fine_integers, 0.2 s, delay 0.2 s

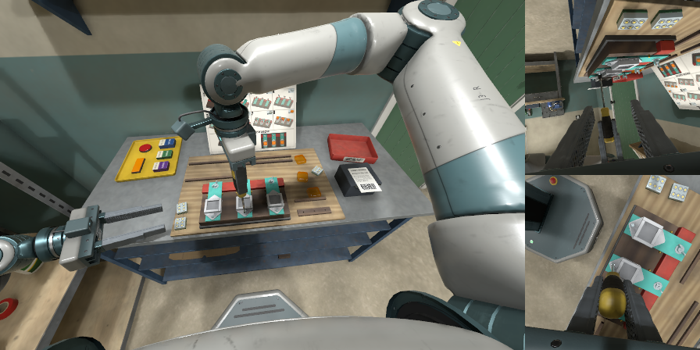R 419 20 214, -2 0 -100, 95 30 -2, 29. L 373 239 155, 33 -91 -26, 94 34 0, 54. Base. Camera 131 -7 575, 65 -7 -75, -11 -99 0
41854,2000,21371,-18461,-25191,255,2892,37346,23854,15542,10981,15774,-8470,5432,0,0,0

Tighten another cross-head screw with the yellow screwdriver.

41911,1788,21090,-28398,-12861,80,2046,37364,23844,15533,10981,15774,-8468,5432,-5,4,-2
